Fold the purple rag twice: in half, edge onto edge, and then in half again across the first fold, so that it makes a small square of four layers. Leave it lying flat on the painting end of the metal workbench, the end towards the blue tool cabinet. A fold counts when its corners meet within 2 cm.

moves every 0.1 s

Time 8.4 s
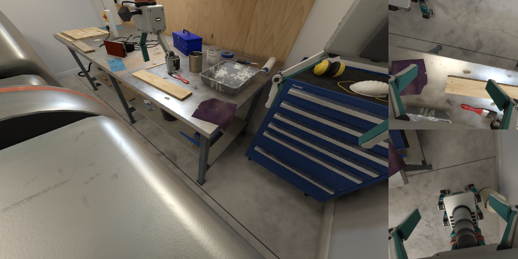C548 R555541300500600500575500434144e610490237 L461550389500600500425500566144e396485336

L500500500500500500491
L512505500500506499500
L530512500501517496481
L547520500501526494500
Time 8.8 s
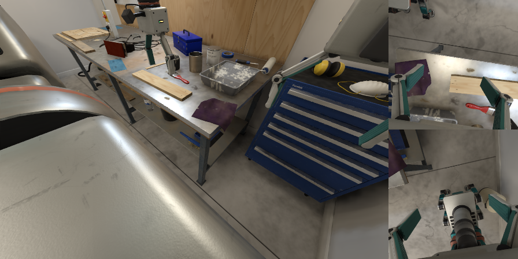C548 R555541300500600500575500434144e610490238 L466552389502600500431501573125e397486338

L556524500501532493491
L559526499502533492500
L560526499502534492491
L560527499502534492500
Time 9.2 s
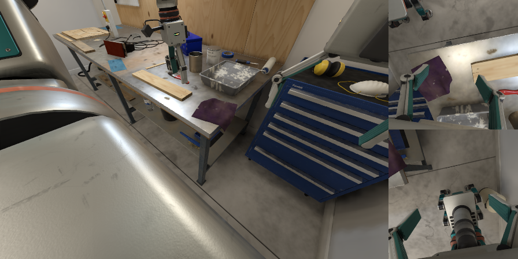C548 R555541300500600500575500434144e610490237 L484560389509600500461504592106e404491347

L560527500502534492490
L561528500502534491500
L561528500502534491491
L561528500501534491500
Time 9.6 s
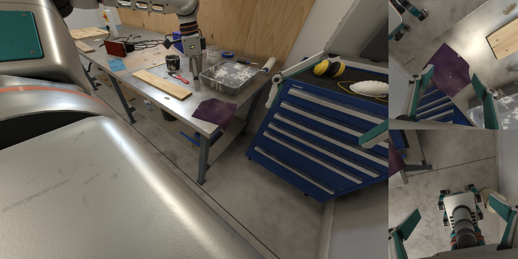C548 R555541300500600500575500434144e610490237 L503568389516599497498504600087e415495355

L561529500501535491493
L558532500501533491500
L553537500502530492500
L541545500502523493500
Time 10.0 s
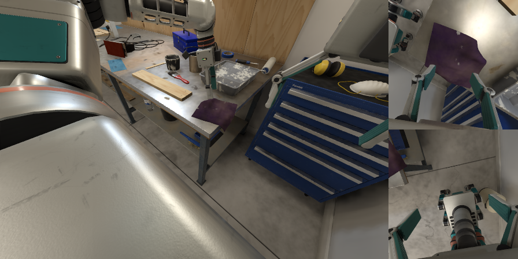C548 R555541300500600500575500434144e610490237 L521578389521597490532502595080e429501362

L527552500501515495500e521530516
L514547500e511526512
L505531500
hold
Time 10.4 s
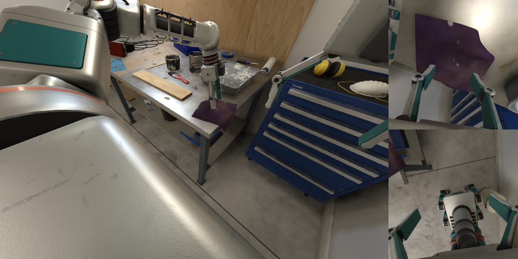C548 R555541300500600500575500434144e610490237 L526592389523597489541501591080e434509366

L500504500
L500502500501500500500
hold
hold
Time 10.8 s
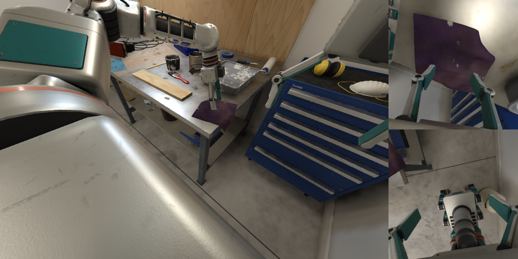C548 R555541300500600500575500434144e610490237 L526593389523597489541500591080e434509366

L500502500
L500514500
L500527500
L500532500
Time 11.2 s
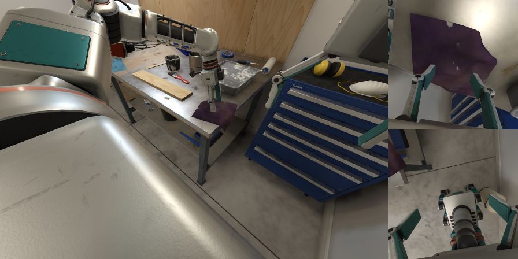C548 R555541300500600500575500434144e610490238 L526596390523597489541500591080e435510367

L498527502
L492516507500502500500
L484507515500503500500
L477505521500504500500
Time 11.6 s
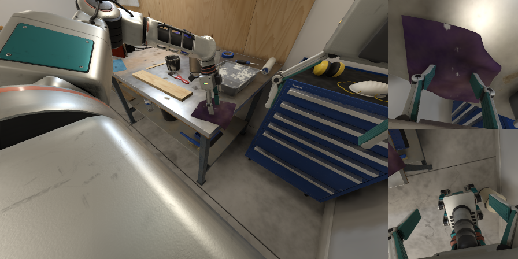C548 R555541300500600500575500434144e610490238 L524602391523597489543500590080e434513368

L474505525500505500500
L473505525500505500500
L474502524500505501495
L482486520500504501500
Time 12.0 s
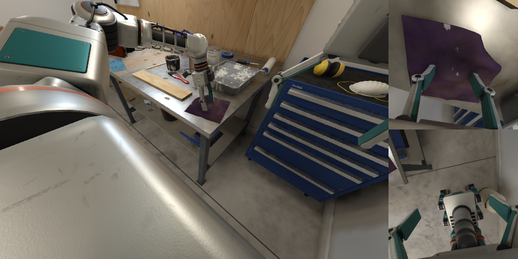C548 R555541300500600500575500434144e610490238 L516601399523596488548500588078e430516368

L494469517500502501490
L512463526500501500490
L528467536500501500460
L535487544500501500462
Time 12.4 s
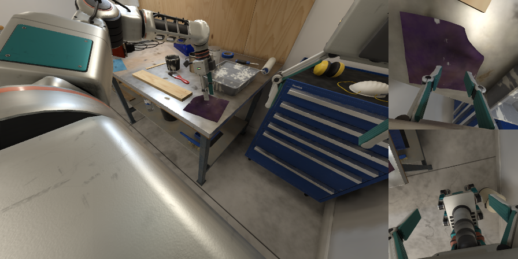C548 R555541300500600500575500434144e610490238 L519591408523597487549500587040e435513368

L536504544
L526509531
hold
hold
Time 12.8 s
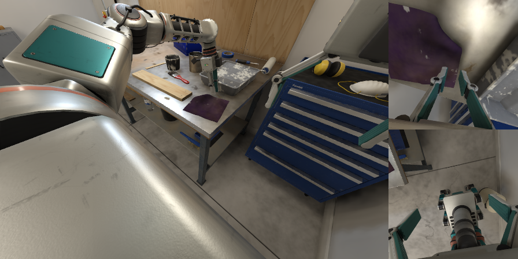C548 R555541300500600500575500434144e610490238 L527593417522596486550501587027e451517369

L501501502501499500500
hold
L500501501
hold
L500501500
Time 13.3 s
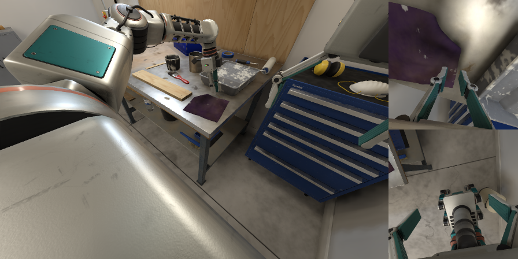C548 R555541300500600500575500434144e610490237 L527593418522597487549500587027e451517369

L497511501500498500500
L495522501500497500500
L494527501
L496524501
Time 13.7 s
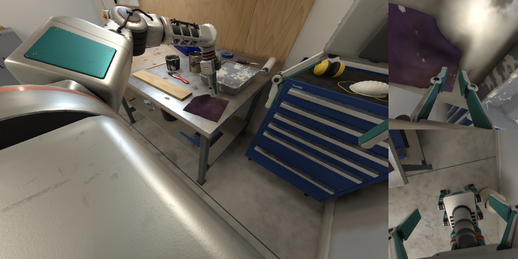C548 R555541300500600500575500434144e610490238 L526598418523597488547500588028e450519370

L499516500
hold
hold
L500505500
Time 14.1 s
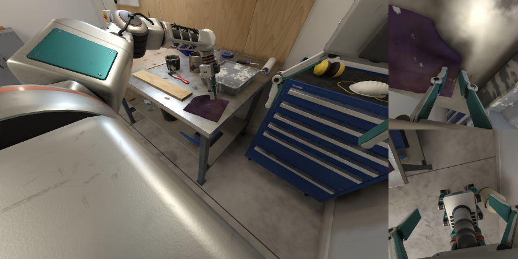C548 R555541300500600500575500434144e610490238 L526601418523597488547500588027e450521370

L500505500500500500472
hold
hold
hold
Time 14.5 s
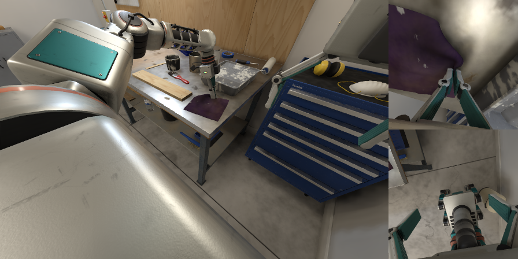C548 R555541300500600500575500434144e610490238 L526602418523597488547500588003e450521370

hold
hold
L497487495503500499500
L493471489506501497500e466481496
L489456481510501495500
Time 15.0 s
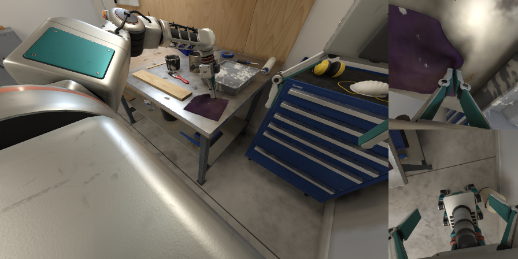C548 R555541300500600500575500434144e610490237 L525601417523597489547499588003e446518370

L486450473513501493500
L482455466516501491500
L479464461518501490500
L476478457519501489500
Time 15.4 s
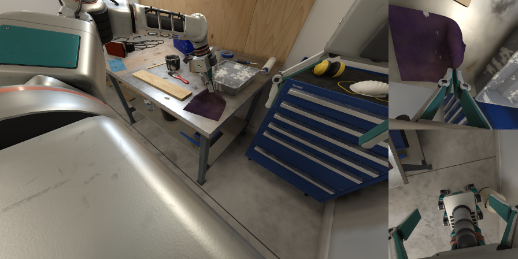C548 R555541300500600500575500434144e610490237 L520586409530595504546482587003e425510365

L476491454520501488500e425515479
L477505454520501488500e430529480
L479516455521501488500e437540481
L481525459520501489500e447547483
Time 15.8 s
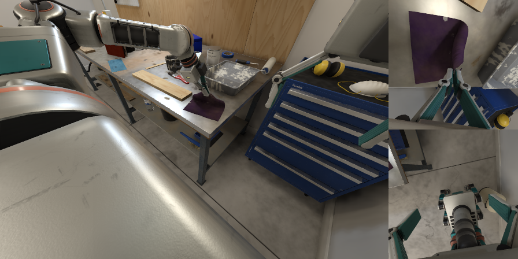C548 R555541300500600500575500434144e610490237 L512584394543586526542455579003e402516359

L483530463519501489500e455548483
L486533469516501490500e466544485
L489532475514501492515e475535489
L493524483
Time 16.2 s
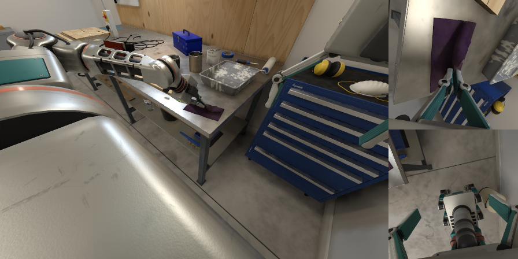C548 R555541300500600500575500434144e610490237 L507594383552575541537437568006e390530354

L497513491505500497500
hold
L498499499
L491488494500502501500
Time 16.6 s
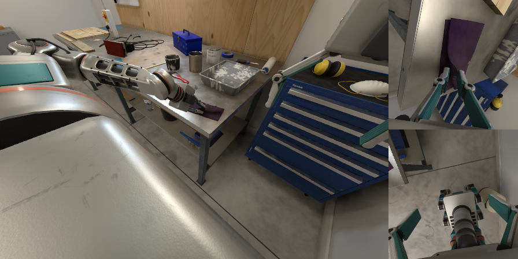C548 R555540300500600500575500434144e610490237 L506597381554572545535433565018e388533352

L484477488500505504504
L484471487500514509500
L489472490501524514508
L496477495501532519500
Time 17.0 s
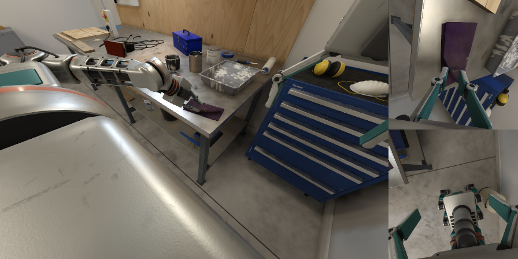C548 R555540300500600500575500434144e610490237 L501589378553575539547436561026e383537348

L501480499501535521507
L503483501501536521500
L505485502501536521508e531458518
L505490504501536521500
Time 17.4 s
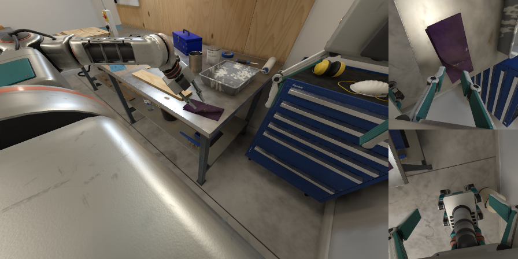C548 R555540300500600500575500434144e610490237 L502584378546586521579450535041e388527352

L506494505500536522512
L507499507500536522500
L508502509501536521513
L509507510501535521500e555471518
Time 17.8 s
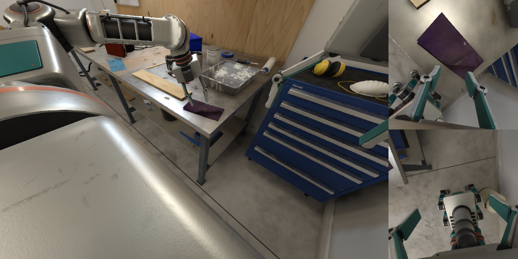C548 R555541300500600500575500434144e610490237 L503583380529596506596471501065e402514358

L509510512501535521514
L509512512501535521500
L509513511501534520500
L507510508501525515500
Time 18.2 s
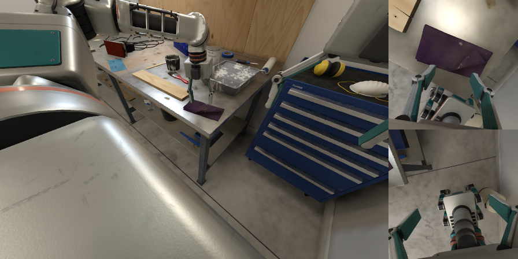C548 R555541300500600500575500434144e610490237 L506586384507600500593493464079e421507363

hold
hold
hold
hold
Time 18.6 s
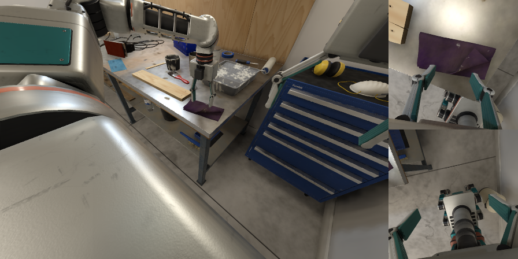C548 R555541300500600500575500434144e610490237 L507588385500600500588500453079e428506364

hold
L506499502500511500490
L513497504500522500480
L519496506500532500500
L521496507500535500480
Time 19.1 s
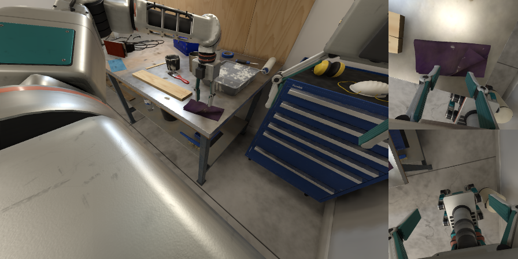C548 R555541300500600500575500434144e610490237 L510587386500600500578500438059e430507365

L521497507500536500500
L521497507500536499490e517511506
L521498507500537499500e518512506
L522499507500537499490e519513506
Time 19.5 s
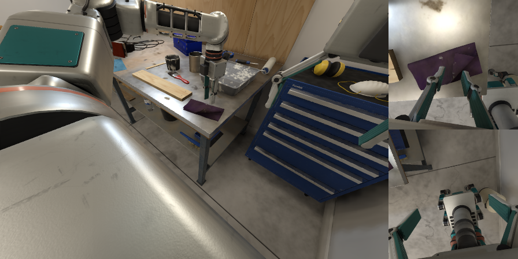C548 R555541300500600500575500434144e610490238 L517586388500600500548500412038e436509367

L521504507500537500500e520514506
L521511506500534500500
L515524505500526500500
L509533503
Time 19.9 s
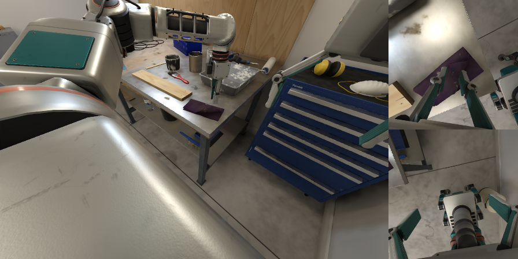C548 R555541300500600500575500434144e610490237 L523589390500600500513500401028e443514369

L503534501501507499500
L501527500
L500517500
L500510500500500500471
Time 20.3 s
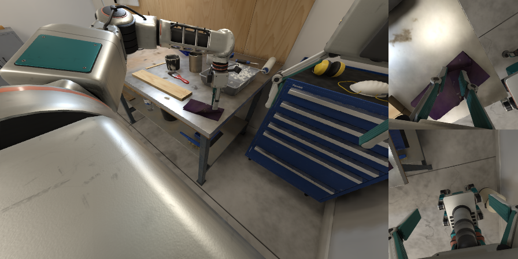C548 R555541300500600500575500434144e610490237 L524598390500600500506500400028e444518370

hold
hold
hold
hold
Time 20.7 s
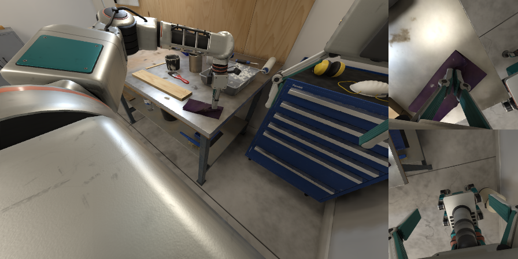C548 R555541300500600500575500434144e610490237 L524599391500600500507500400003e444519370

hold
L501492494507499500500
L502485488514498501500
L503481482520497502500
L504484480521496503500
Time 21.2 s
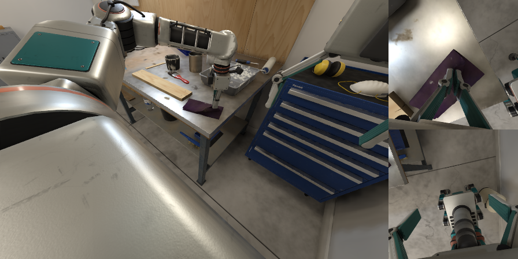C548 R555541300500600500575500434144e610490237 L524597388499600508508508401003e443515369

L504491480522495503500e515478493
L504497481522495503500
L504502480522496503500
L504506478522496503500
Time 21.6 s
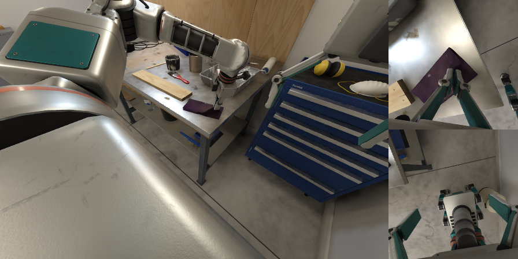C548 R555541300500600500575500434144e610490238 L526594382495594534512534407003e449508367

L504510478522496503500e538498495
L504512479521496503514e535523503
L502509485516497502500e524531507
L502505492
